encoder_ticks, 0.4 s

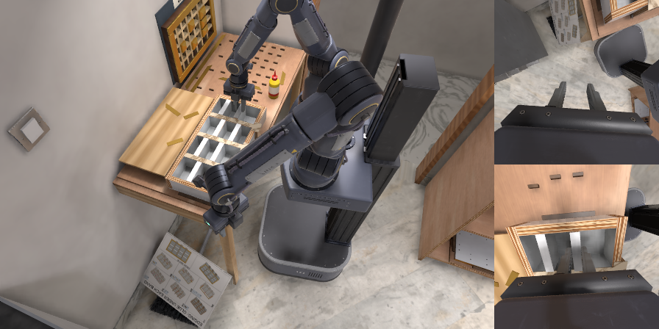R joints -50 46 -47 123 26 29 89, 366 -137 920, 0 0 -100, -98 18 0, 17. L joints 77 -3 39 116 -17 55 -65, 279 425 1051, 0 -1 -100, -58 -81 1, 40. Torso joints 583. Base. Camera 151 770 1879, 12 -55 -83, -98 -19 -2
1484,2576,1515,3446,2349,2374,3056,17,2930,2017,2497,3372,1855,2670,1308,40,583,0,0,2048

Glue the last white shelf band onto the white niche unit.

1498,2588,1528,3445,2359,2360,3053,31,2929,2018,2498,3372,1855,2671,1309,40,583,0,0,2048
